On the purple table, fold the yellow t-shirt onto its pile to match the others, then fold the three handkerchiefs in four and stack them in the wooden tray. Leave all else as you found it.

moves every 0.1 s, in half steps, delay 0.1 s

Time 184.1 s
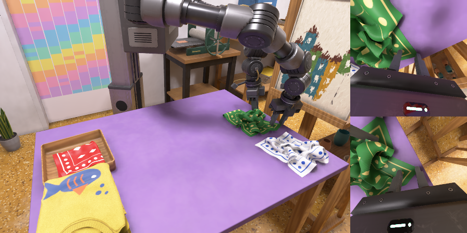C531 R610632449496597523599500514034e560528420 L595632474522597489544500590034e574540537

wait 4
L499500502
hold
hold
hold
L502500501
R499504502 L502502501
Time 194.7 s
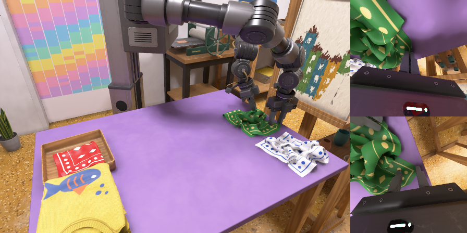C531 R608632450498600507597500524036e562526425 L595632474540589480544500590002e576543543

R500500500
hold
hold
hold
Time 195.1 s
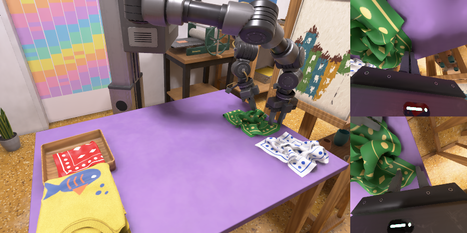C531 R608633450498600507597500524036e562526426 L595632474540589480544500590002e576543543

R499502502
R499506502
R499508502
R500508500
hold
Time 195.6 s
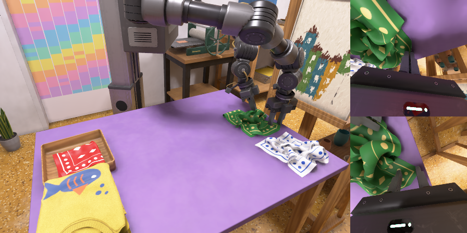C531 R608633450499600507597500524036e562527426 L594632474541589480544500590002e576543543

hold
hold
R500508500500500500494
R499508502 L502500501
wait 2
